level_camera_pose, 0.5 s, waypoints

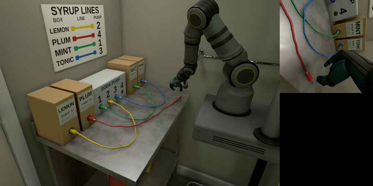R 229 458 1007, 35 86 38, -83 10 55, 19, tips 13 18 104, 13 62 106, 5 37 62. Base. Camera 539, 0 43 90, 100 0 0
R557614502535586538417510555019t500500500i500500500m500500500 B500500500

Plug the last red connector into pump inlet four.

R562631507540567562416499555019t500501500i500498500m499500500
